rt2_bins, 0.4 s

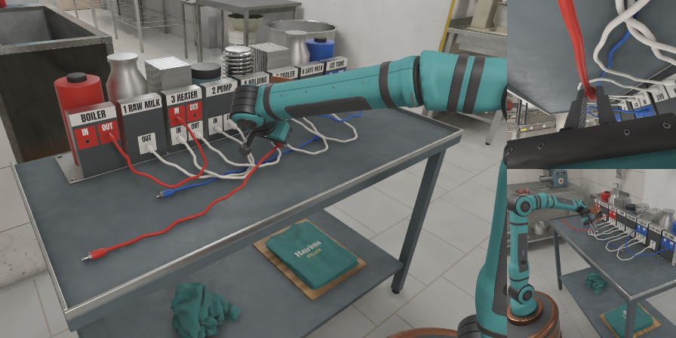R 608 340 92, 49 -52 -71, 72 69 -1, 16. Camera -303 640 568, 84 -21 -51, -23 -97 2

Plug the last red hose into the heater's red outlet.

0 151 177 149 128 129 202 254
